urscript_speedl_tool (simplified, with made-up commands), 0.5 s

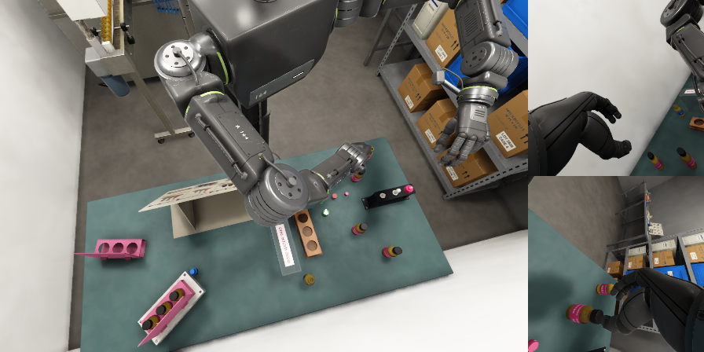R 313 733 349, 46 88 -15, 25 4 97, 34, tips 13 16 104, 20 62 105, 5 62 105, -8 33 56, -17 33 50. L 401 486 249, -17 89 -42, 21 44 87, 37, tips 13 -15 104, 20 -64 105, 5 -65 105, -8 -33 55, -18 -33 50. Base. Camera 853, -1 93 38, 100 1 0

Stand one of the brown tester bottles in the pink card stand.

right: speedl(in_tool([-0.010, -0.011, 0.019, -0.04, -0.03, 0.03]), a=5)
right: rq_move(149)
right: set_thumb([0.000, 0.000, 0.000])
right: set_index([0.000, 0.000, 0.000])
right: set_middle([0.000, 0.000, 0.000])
right: set_ring([0.000, 0.000, 0.000])
right: set_little([0.000, 0.000, 0.000])
left: speedl(in_tool([0.001, -0.001, 0.001, 0.00, 0.00, 0.00]), a=5)
left: rq_move(135)
left: set_thumb([0.000, 0.000, 0.000])
left: set_index([0.000, 0.000, 0.000])
left: set_middle([0.000, 0.000, 0.000])
left: set_ring([0.000, 0.000, 0.000])
left: set_little([0.000, 0.000, 0.000])
set_base([0.000, 0.000, 0.000])
